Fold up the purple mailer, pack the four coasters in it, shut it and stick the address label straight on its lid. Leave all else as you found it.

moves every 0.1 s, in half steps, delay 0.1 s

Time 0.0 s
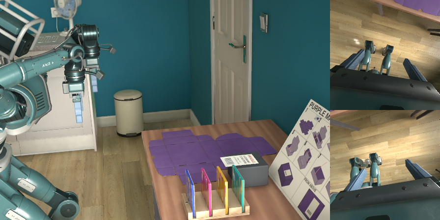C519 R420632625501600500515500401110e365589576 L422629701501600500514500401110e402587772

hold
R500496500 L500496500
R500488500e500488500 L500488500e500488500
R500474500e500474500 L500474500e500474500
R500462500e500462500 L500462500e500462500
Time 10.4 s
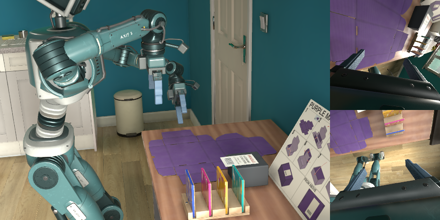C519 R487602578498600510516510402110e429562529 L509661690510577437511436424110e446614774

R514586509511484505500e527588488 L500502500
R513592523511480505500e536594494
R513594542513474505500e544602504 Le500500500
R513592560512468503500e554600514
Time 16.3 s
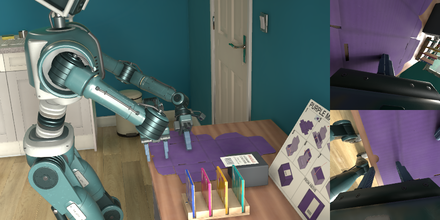C519 R483693664506600501599494514060e483629589 L514692680511574434510433427000e450630759

R531504501 L478544514
R522504501
hold
L478544514
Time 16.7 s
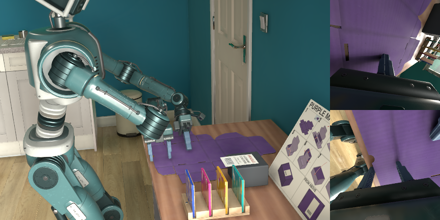C519 R486693664505600501599495514061e484628589 L514692680512573433509432427000e449630759

hold
hold
R518502502 L472544514
R524502503 L466544515
R524500503
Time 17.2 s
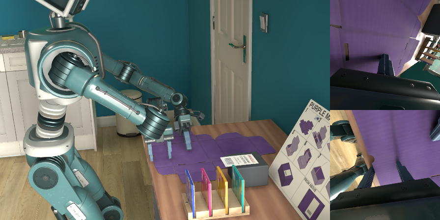C519 R486693664505600501599495515061e484628590 L514692680513573433509432427000e449630760

R522496503500502498500
R522492501500502502500
R522488501499502504500
R522484501499502506500 L474544505
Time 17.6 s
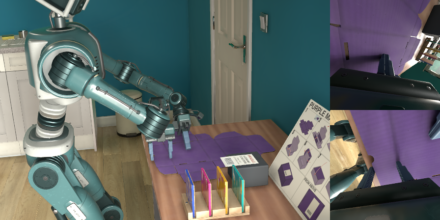C519 R487693665502600501599498515062e484628590 L514692681514574434510433427000e448630761

R524482501498502508500
R526482502498502510500
R528482502497502512500e512482509 L476544505
R530482503497502512500
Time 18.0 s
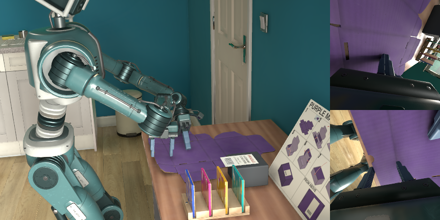C519 R487690665490600499598510515062e485627591 L514692681514574434510433427000e448630761

R533484501497502512500
R534486502498502510500 L478544505
R531490501499502506500
R508498492500502490500 L487544505
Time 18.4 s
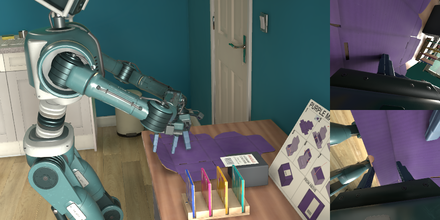C519 R489686665478597497596522516062e487624594 L514692681514574434510433427000e448630761

R484506482504504472500 L493544505
R479522473506502464500
R483534476505500468500
R500530480503500478500
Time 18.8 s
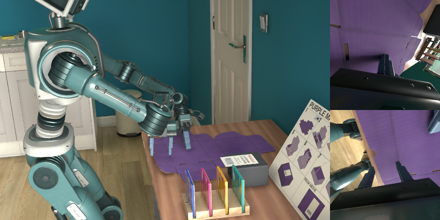C519 R486688661496600500599504515059e486625588 L514692681512574434511433427000e449630760

R509518486502500490500
R516504491501500496500
R521492499
R528472504
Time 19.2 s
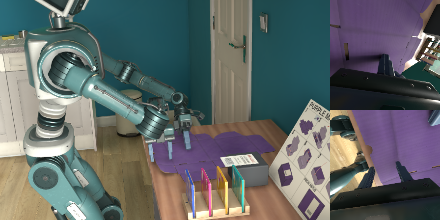C519 R487691659504600501599496515059e484626584 L514692681511574434511433427000e449630760

R534458505
R549454509
R563460510
R579474512
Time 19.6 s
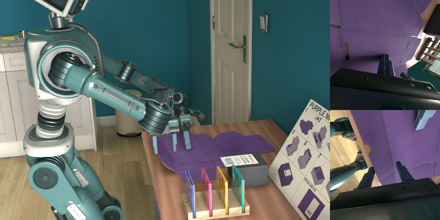C519 R491684659502600501599498515061e486622584 L514692681511574434511433426000e449630760

R586490511
R579506512
R571518512e509490525
R559526509
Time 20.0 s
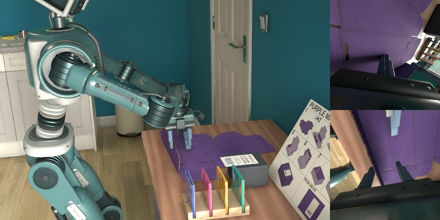C519 R507680662503600501599497515060e489619588 L514692681511574434511433426000e449630760

R546528506
R532524503
R520518500
R509504498
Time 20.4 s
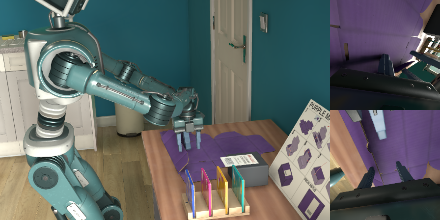C519 R514684663502600501599498515061e489618592 L514692681511574434511433426000e449630760

R495492493
R470482471
R444478447
R437492424
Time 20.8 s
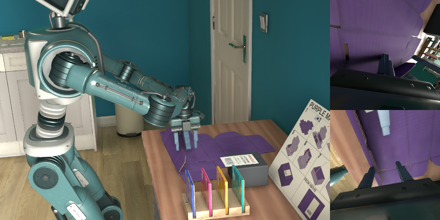C519 R510681659504600501599496515059e489618589 L514692681511574434511433427000e449630760

R446512414
R470530407
R495538411
R531526445
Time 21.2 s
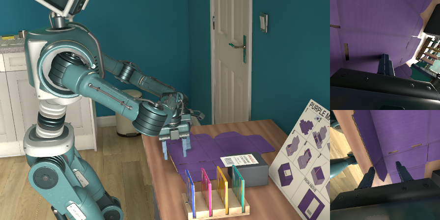C519 R500684641504600501599496514059e483618570 L514692681511574434511433426000e449630760

R556508486
R567496521
R563494539e530492550
R547498558
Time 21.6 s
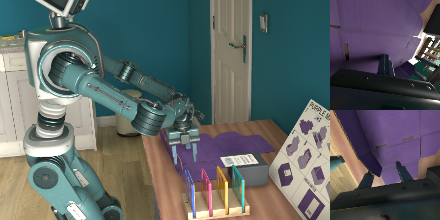C519 R511685639504600501599496515060e482617568 L514692681511574434511433426000e449630760

R531502571
R508512574
R493520566
R482526553
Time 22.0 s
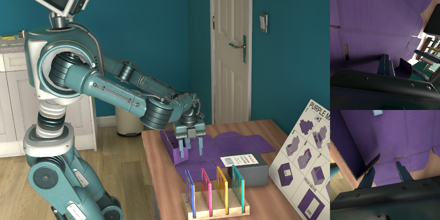C519 R515686653504600501599496515059e487618581 L514692681511574434511433426000e449630760

R478526536
R481520522
R489514512500502502511
R510508508499508506500
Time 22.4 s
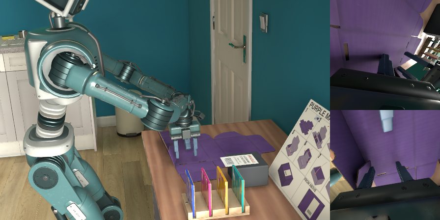C519 R511689660504600501599496515059e488621588 L514692681511574434511433426000e449630760

R530502505499512512500
R540496505499516514500
R546496504499518514500
R568498499500526508500
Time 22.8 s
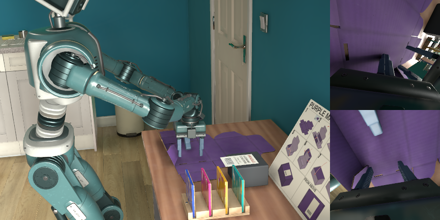C519 R516689661496600500600504505070e488621592 L514692681511574434511433426000e449630760

R590500490500534502500
R595502470500538500500
R589502452500538500500
R576504437500538500500e506484491
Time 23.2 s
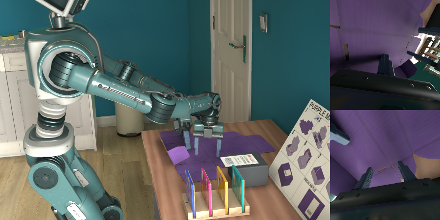C519 R533689656493600501598507481070e490619599 L514692681511574434511433426000e449630760

R560506432500538500500
R541508435500538500500
R525510450500538500500
R514518472500538500500
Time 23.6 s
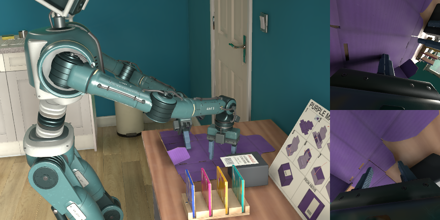C519 R543689643494600504589507455070e490617596 L514692681511574434511433426000e449630760

R509524496500538500500
R506526510500536500500
R505524515498534500500
R498518516500522500500
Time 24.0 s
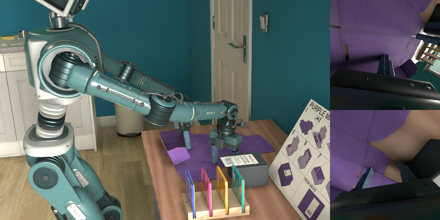C519 R544692641495600505575507435070e489619595 L514692681511574434511433426000e449630760

R490514518
R481512520502500502500
R478512524
R483512519
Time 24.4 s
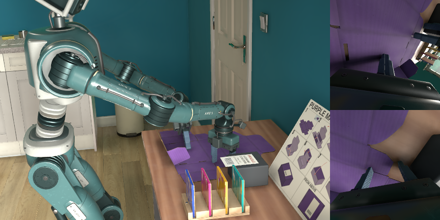C519 R543693644497600504568505427071e489620596 L514692681511574434511433426000e449630760

hold
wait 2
R492512510
R489512514
hold
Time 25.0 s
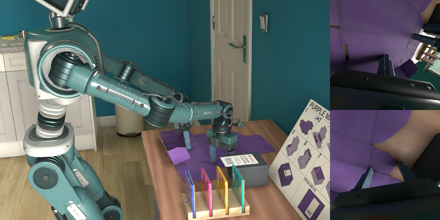C519 R542693645498600504568504427071e489621596 L514692681511574434511433426000e449630760

hold
hold
R500502516505494505500
R505492524505492505500
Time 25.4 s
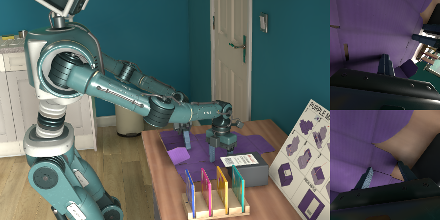C519 R542693646498600503568504427071e489621596 L514692681511574434511433426000e449630760

R506482526
R503474523503494503500
R499468522
R498466526
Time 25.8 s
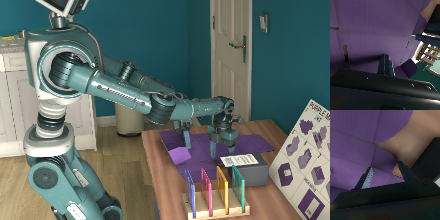C519 R543689647496600503570505428071e490619598 L514692681511575434511433426000e449630760

R497466532e508480502
R497470530
R505490505504484501500
R512516474503472503500
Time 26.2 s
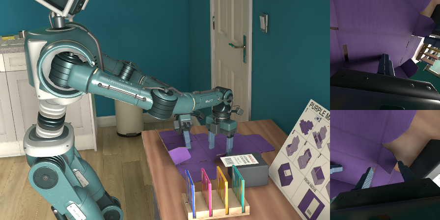C519 R542682651496600504570506429071e491615598 L514692681511574434511433426000e449629760

R506540454502468502500
R496550456502466500500
R483540474502464500500
R477520493500466502500
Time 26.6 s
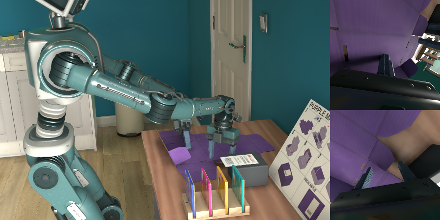C519 R542689643494600504585507448070e490617594 L514692681511574434511433426000e449630760

R478490505500468500500
R483470513500466500500
R487460522500466502500
R484464535500466502500
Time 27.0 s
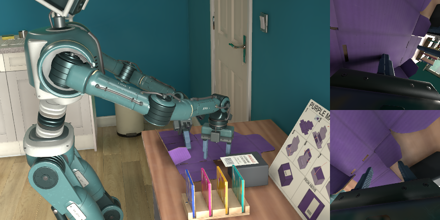C519 R537685643494600502595506470071e490617589 L514692681511574434511433426000e449629760

R480474553502466502500
R480486563502466502500
R484502564499466504500
R489514559500466502500
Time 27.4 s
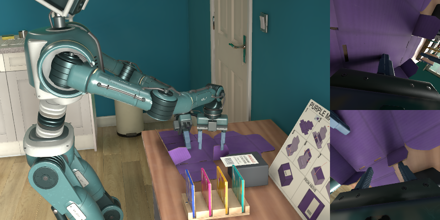C519 R533680654494600501600506493070e491615594 L514692681511574434511433426000e449629760

R493528550500466502500e499502549
R496538538500470500500e499506543
R498540526500480500500e495510532
R503532515502492502506
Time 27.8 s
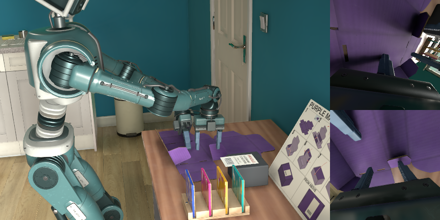C519 R531685663494600499598507516070e491616604 L514692681511574434511433426000e449630760

R512506503501500506500
R525480491498502508517
R534468485499500506500
R539474480499500506521
